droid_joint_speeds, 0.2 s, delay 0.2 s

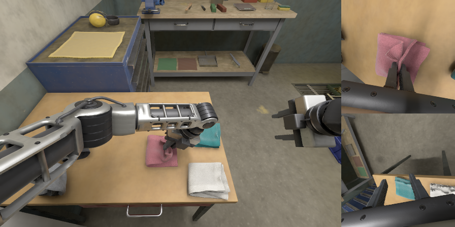R joints 83 89 -97 139 54 -64 -32, 376 -311 997, 50 0 -87, -87 -1 -50, 50. L joints 64 -7 -98 64 61 -106 -104, 396 10 840, -1 52 -86, 1 -86 -52, 8. Torso joints 477. Base. Head 0 49. Camera 118 0 1348, 66 0 -75, 0 -100 0

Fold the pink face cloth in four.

[0.00, 0.00, 0.00, 0.00, 0.00, 0.00, 0.00, 0.55, 0.00, 0.01, 0.01, 0.02, -0.01, 0.00, 0.04, 0.76, 0.000, 0.000, 0.000, 0.00, 0.00, 0.00]
